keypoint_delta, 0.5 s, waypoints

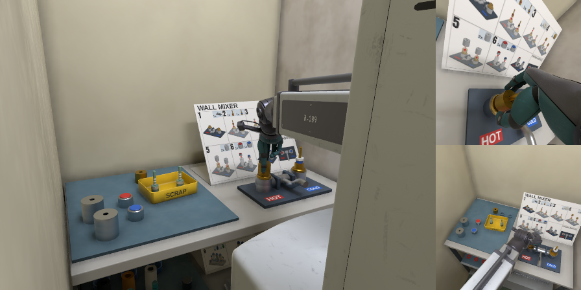R 156 336 928, 0 100 -1, 17 1 99, 52, tips 15 14 122, 24 80 123, 7 81 123, -8 31 78, -18 32 70. Base. Camera 433, 1 28 96, 100 -2 0

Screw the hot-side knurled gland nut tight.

R502499497561501527439499479t500501500i500498500m500499500r500500499l501501500
